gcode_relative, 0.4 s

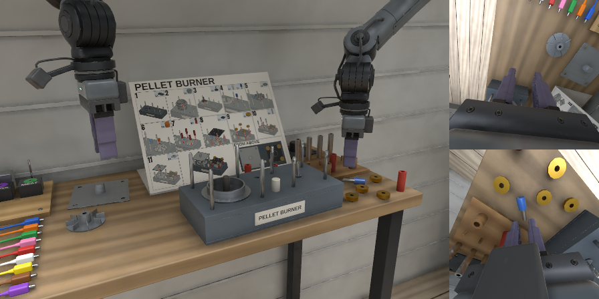R 270 -300 64, 0 0 -100, -76 66 0, 18. L 258 278 190, 0 0 -100, 99 12 0, 32. Base. Camera -367 312 373, 88 -37 -31, -40 -92 -3

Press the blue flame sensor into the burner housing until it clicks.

T1 G91 G1 X0.6 Y0.4 Z-36.9
